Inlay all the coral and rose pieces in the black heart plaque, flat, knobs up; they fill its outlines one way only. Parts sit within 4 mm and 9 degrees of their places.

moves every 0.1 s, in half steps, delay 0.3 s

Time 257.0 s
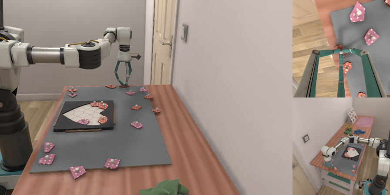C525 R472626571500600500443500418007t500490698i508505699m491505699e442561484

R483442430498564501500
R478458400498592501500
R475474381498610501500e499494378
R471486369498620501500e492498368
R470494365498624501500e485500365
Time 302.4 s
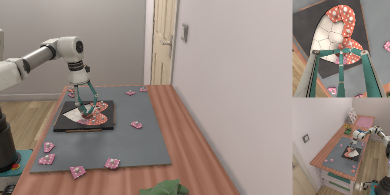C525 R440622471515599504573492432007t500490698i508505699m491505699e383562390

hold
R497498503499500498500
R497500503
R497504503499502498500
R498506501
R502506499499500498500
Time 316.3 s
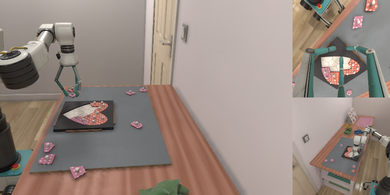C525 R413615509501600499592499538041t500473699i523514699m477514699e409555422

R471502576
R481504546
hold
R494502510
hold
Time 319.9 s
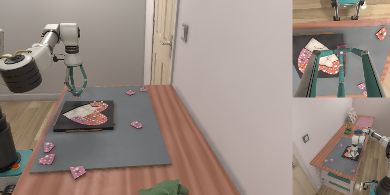C525 R421615501499600501528500596007t500491699i509505699m491505699e404559413

R550514400498414501500
R538524424498434501500
R523530453499458498500
R510528477499476498500t500508497i488494495m511493495
R502520491t500506498i490495496m509494496
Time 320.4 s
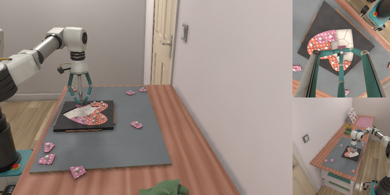C525 R433617479499600500465500594007t500491699i509505699m492505699e393562399

R499512498
hold
Ri491495497
hold
hold
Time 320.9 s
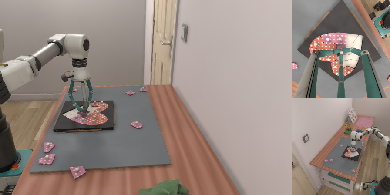C525 R435621476499600500455500589007t500491699i509505699m491505699e391564397

R498502501502500499500
R498504501
R498508501
R498510501502500499500
R498508499
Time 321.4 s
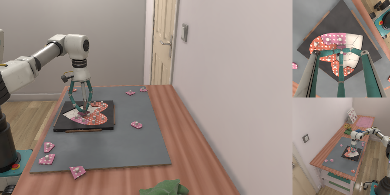C525 R435622476500600500455500589007t500491699i509505699m491505699e390564397

R499506496
R499504496
hold
hold
hold
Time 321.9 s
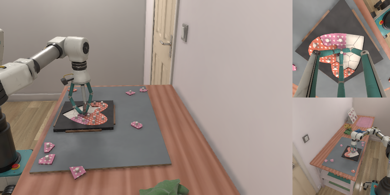C525 R435624475500600501455499589007t500491699i509505699m491505699e389565396

R498500501t500505499i493496497m507496497
Rt500502499i498499499m503499499
R498498501t500499500i501500500m499500500
R498496501i501501500m499500500
R498490501t500498500i502501500m498501500
R497482503t500499500i501500500m500499500
R495464505t500497500i502501500m498501500
R491450515t500491500i507504500m493504500
R480450541t500485500i512507500m488507500e522478519
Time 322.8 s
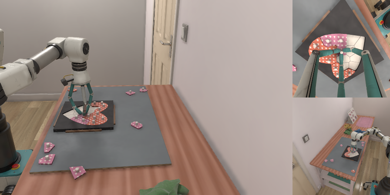C525 R435624475500600501455499589012t500489699i511507699m489507699e389565396

R467458569m489506500e536480534
R455472597e548486549
R446484616e559492567
R440492626e564496578
R437496630e565498588
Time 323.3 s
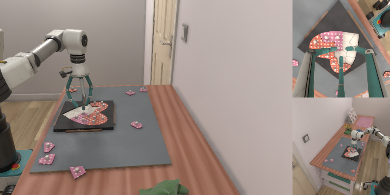C525 R432616481500600501455499589040t500474699i523513699m477513699e394561401

R437498630500500500500e564496595
R437498630
R437498630
R437498630500500500500
R437498630
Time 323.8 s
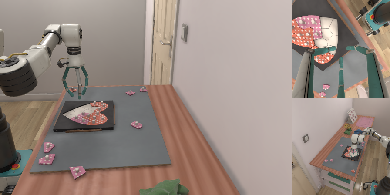C525 R420615506500600500455500589042t500473699i524514699m476514699e408560419

R437498628
R440498626
R443498619500500500500
R451500598
R463502572
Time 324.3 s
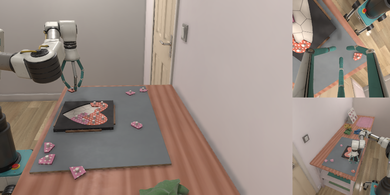C525 R408615531500600500455500589042t500473699i524514699m476514699e418558445

R476504544
R487504522
hold
hold
hold
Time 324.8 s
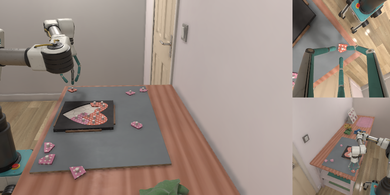C525 R400615547500600500455500589042t500473699i524514699m476514699e420558460

R499510502t500501500i498499500m503499500
R499520502t500507500i493496500m507496500
R497534503t500501500i498499499m503499499
R497542505t500506499i492495498m508496498
R497544503t500503500i497498500m503498500
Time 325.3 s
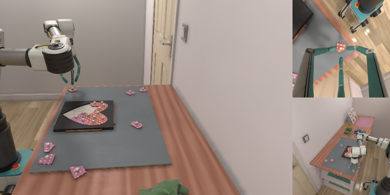C525 R400617548500600500455500589036t500475699i521512699m479512700e420559460

R499538502t500503501i498499501e498520494
R498528501t500502501i498499501m502499501
R498518501t500504500i497498500m503498500
Rt500505500i496498500m504498500
Rt500505500i496498500m504498500
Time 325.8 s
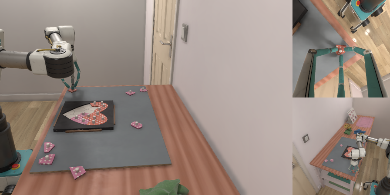C525 R400625548500600500455500589024t500480700i516509699m485509699e420563460

Rt500504500m503498500
Rt500505500i496498500m504498500
Rt500505500i496498500m503498500
R499498502t500503499i497498499m503498499
Rt500506497i492495496m508495496
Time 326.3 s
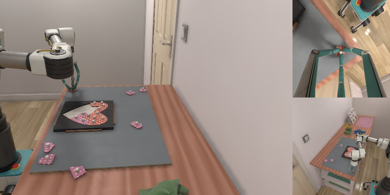C525 R400626548500600500455500589011t500488699i510506699m490506699e420564460

R499490502t500510496i487492494m514492494
R498480501i488493495m513492495
R502458493
R510442483500498500500m511492495
R530440459500496500500
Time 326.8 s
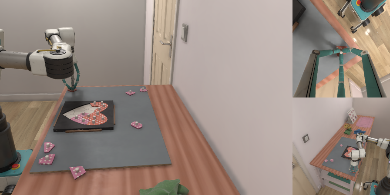C525 R400625548500600500455500589007t500490699i508505699m492505699e420563460

R548450431500494500500
R563468411500492500500
R570482399500490500500
R573492394498490501500
R575496393498490501500
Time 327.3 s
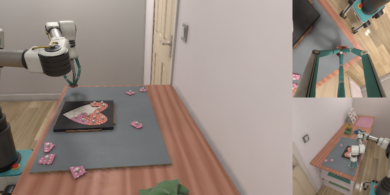C525 R407616539500600500453500588007t500490699i508505699m492505699e419559449

R575496393498490499500
R575498393499490498500e459504401
R575498391499488498500e456502406
R577498391498490501500
R575500393498490501500
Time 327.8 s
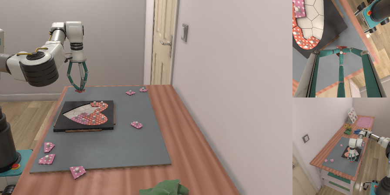C525 R424615516500600500446500584007t500490699i508505699m492505699e412560428

R570506399498490501500
R560514414499492498500
R545522434499494498500
R527528460
R514528482
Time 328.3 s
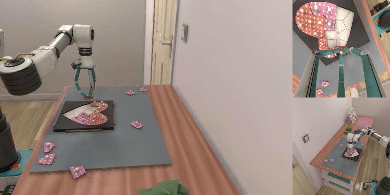C525 R437616497499600500441499581007t500490699i508505699m492505699e404561414

R505522495
R500514500
hold
hold
hold
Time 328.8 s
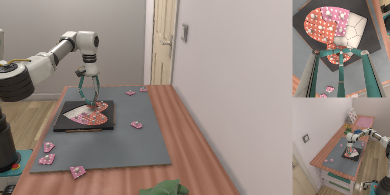C525 R441621492500600500440500580007t500490699i508505699m492505699e402564411

hold
R498500501
R496504501501500502500
R496508501
R498508501
R503508503
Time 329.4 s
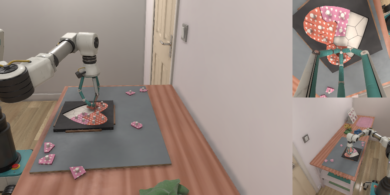C525 R441622492499600500439500580007t500490699i508505699m492505699e402565410

R506504507
R506504507
R504502507
hold
hold
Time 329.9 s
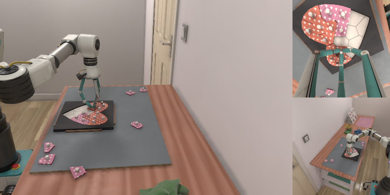C525 R442624492499600500439499580007t500490699i508505699m492505699e402566411

hold
R500500500t500507498i492495497m509494497
Rt500502499i497498499m503498499
R498498501t500499500i501500500m499500500
R498496501t500499500i501501500m499501500
R499490502t500498500i501501500m498501500
R498482501t500500499i499500500m500499500
R499464498t500497500i502501500m498501500
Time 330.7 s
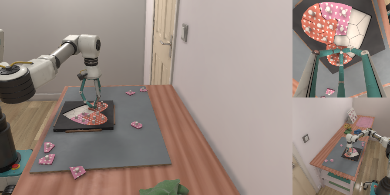C525 R442624492499600500439499580009t500489699i510506699m491506699e403566411

R499450488t500491500i508504500m492504500e493474489
R500448461t500486501i513507500m487507500
R504456429
R506472397m494504500
R508484376t500498500i502501500
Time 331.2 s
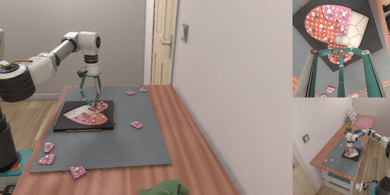C525 R443618490499600500440499580028t500479699i517510699m483510699e402562410

R507492364
R506496360
R508496359e421496430
R509496361e423494438
R509496361e425494443
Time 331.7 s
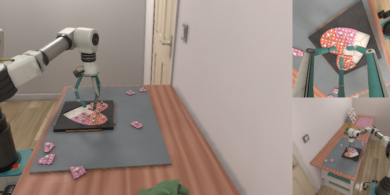C525 R445615467499600501439499580041t500473699i523513699m477514699e390561396

R508496359498500499500
R508498359
R508498359
R508496359
R508496359
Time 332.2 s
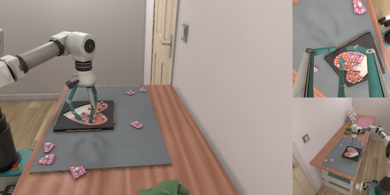C525 R447615441499600501439499580041t500473699i523513699m477514699e375560385

R508498359499500498500
R509498361
R509496363
R507496372
R505500395
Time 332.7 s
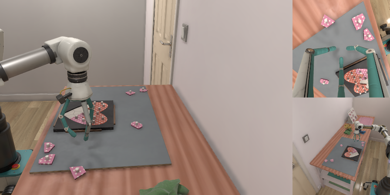C525 R450615413499600501439499580041t500473699i523513699m477514699e365560379

R502502423
R501502456
R501502479
hold
hold
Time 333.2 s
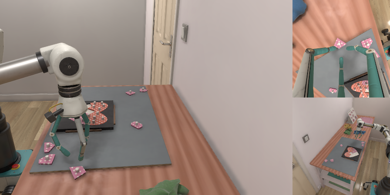C525 R452615391500600501439499580041t500473699i523513699m477514699e361560378

hold
hold
R496508501t500505500i496498500m504497500
R498520499t500510500i492495500m508495500
R497536497t500504499i495497499m505497499e498500499
R499546498t500500501i500500501m500500501
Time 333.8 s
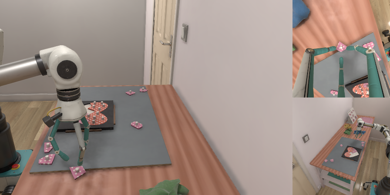C525 R452616389500600500439500580041t500473699i523513699m477514699e361560378

R498544499t500502501i498499501m502499501
R498538501t500505499i496497499m504498499
R498528501t500502500i498499500m502499500
R499516502t500505500i496498500m504498500
R499508502t500503501
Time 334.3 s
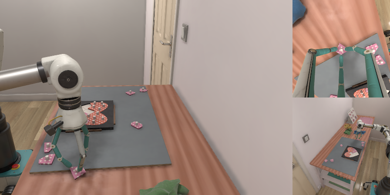C525 R452624388500600500439500580026t500481700i517510700m483510700e360561377

Rt500505500i496498500m504498500
Rt500505500i496497500m503498501
Rt500505500i496498500m503498501
Ri499500500m503498501
Rt500503499i496497498m502499499
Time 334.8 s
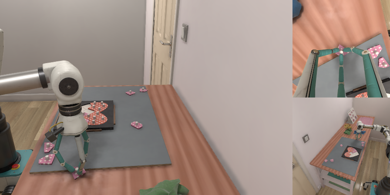C525 R452627388500600500439500580013t500487700i512507699m489506699e360561377

R496498501t500507497i490494496m507496497
R496492501t500511495i485491493m512493494
R497480503t500510496i486492494
R495456512498498499500m513494495
R489436528t500508497
R477434560498494499500
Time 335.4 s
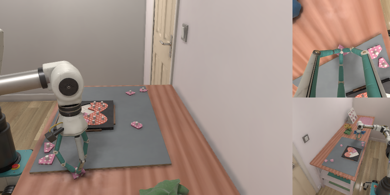C525 R452626388500600500439500580007t500492699i510505699m491504698e360561377

R464444592498492499500
R455464619498490501500
R449480636498488501500
R447490642498488501500
R445496645496488499500
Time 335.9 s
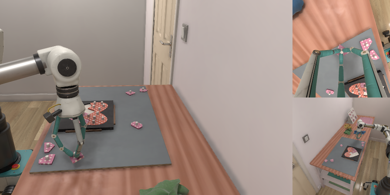C525 R448616400501600498436502577007t500492699i510505699m491505698e359560377

R445496645496488499500e523498508
R445498645498488499500
R445498645498488501500
R445498645498488501500
R445498645498488501500
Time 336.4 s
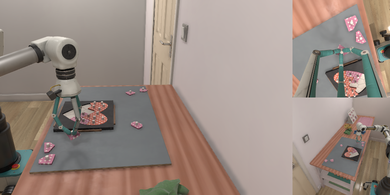C525 R437615428502600496430505571007t500492699i510505699m491505698e363560378

R445498643498488501500
R446500640498488501500
R449504634498488501500i486494495e578500554
R456514613498490501500
R465522588498492501500
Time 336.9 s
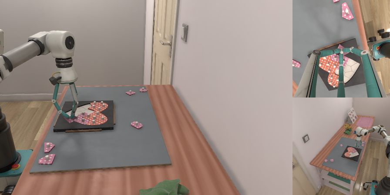C525 R427615456503600494425506565007t500492699i510505699m491505698e376561385

R478526556
R487528530
R493520512
R497512505i486492494m514495494
hold
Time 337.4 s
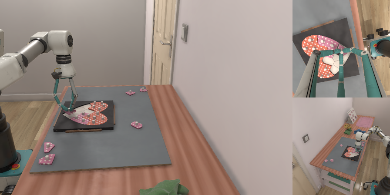C525 R421620473503600492421507561007t500492699i509506699m491505698e387562394

hold
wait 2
R500500500496500499500
R502502499489500499500
hold
R500500500
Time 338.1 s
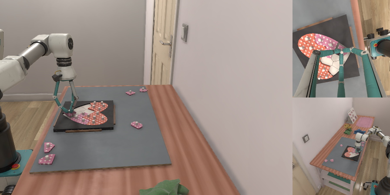C525 R421621473503600493421507561007t500492699i510506699m492505698e387563394

hold
hold
Ri486494495
hold
hold
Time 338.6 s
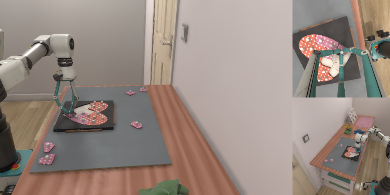C525 R421622472503599488421510561007t500492699i510506699m492505698e389563396

R499500502498502501500
R497502505496504501500t500507498i485493494
R497506505
R499506502
R499506498
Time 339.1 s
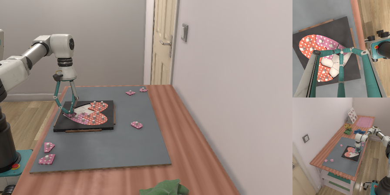C525 R421622472503599487422510561007t500492698i510506699m492505698e390563396

R502504493
R502504493
R500502494
R499502498
hold
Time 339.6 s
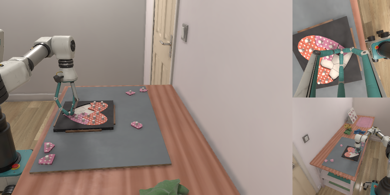C525 R422624472503599486422511562007t500492699i509506699m492505698e390564396

hold
Rt500505498i489494496m510496496
R498502501t500502500i496498499m504499499
Rt500499500i501500500m499500500
Rt500498500i501501500m499501500
R498498501t500498500i501501500m498501500
R498496501t500498500i502502500m498501500
R498490501t500496500i504502500m496502501
R498482501t500498500i503502500
R497464497t500491500i506503500m492505501
R497450488t500487500i510505500m489507500
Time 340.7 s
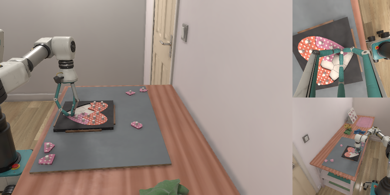C525 R422624471503599486422511562013t500489699i512508699m489506698e389564396

R494448462502500499500t500488500m491505500
R493458434504500501500
R489472404507500502500
R488484385509500502500
R486492376509500502500
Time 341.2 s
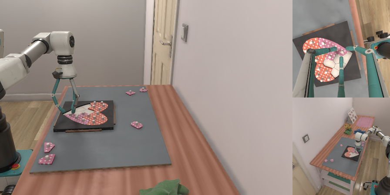C525 R422617468503599487422510562040t500474699i523513699m477513699e385561392

R486496369509500502500
R486496369509500502500
R486496369509500502500
R487496373509500502500
R487496381506500500500
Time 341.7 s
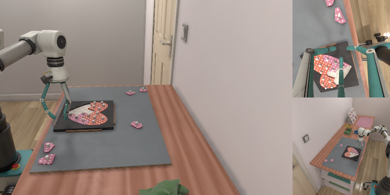C525 R420615445501600493422505563042t500473699i524514699m477513699e361559377

R488500402506500500500
R491502428
R493502458
R497502480
hold
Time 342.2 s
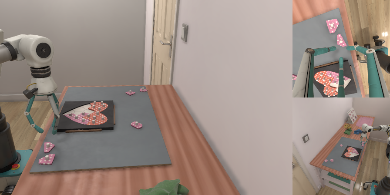C525 R418615421500600499422500563042t500473699i524514699m477513699e341557371

R498500501
hold
hold
hold
R499508502t500504500i496498500m504498500
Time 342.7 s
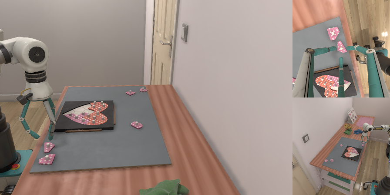C525 R417616417500600500422500563042t500473699i524514699m477513699e339557371

R497518503t500510500i491495500m508495500
R497532503t500502500i496497499m504498500
R497540503t500500501i499500500m500500501
R499540504t500503501i498499501m502499501
R499536502t500504499i496498499m504498499
R499526502t500508497i490494497m510494497
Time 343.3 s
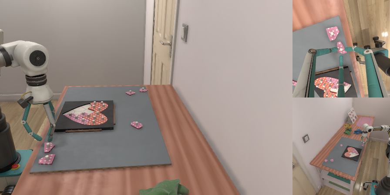C525 R417620418500600500422500563030t500478699i518510699m482511699e339557371

R496516501t500504500i497498500m503498500
R497508503t500502501i499499501m502499501
Rt500501502i500500502m501500502
Rt500504501i497498501m503498501
R498498501t500505500m504498500
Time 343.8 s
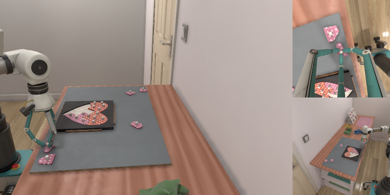C525 R417626418500600500422500563016t500485699i512507699m488507699e338557371

Rt500501500i499500500m501499500
Rt500505498i494497498m506496498
R499496502t500509496i489494495m511493495
R499486502t500511496i486492494m514492494
R499470502
R498446507500508500500i488492495
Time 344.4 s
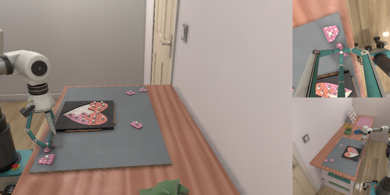C525 R417626418500600500422500563008t500489699i509506699m491505700e338557371

R498426515500520500500
R498430530500546500500
R498444546500570500500
R497466561500592500500
R495482568500602500500
